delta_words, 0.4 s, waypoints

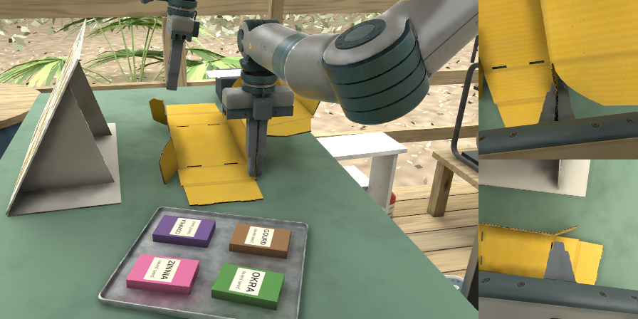R -159 319 1111, -16 99 -4, -22 1 98, 0. L 36 418 855, -2 100 1, 97 1 23, 2. Base. Camera 434, 1 42 91, 100 -1 0

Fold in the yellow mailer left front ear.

R left 76 down 27 tipnear 2 tipleft 11 open 1 L right 4 down 13 away 1 tipnear 1 cw 1 tipright 1 close 2 B500500500
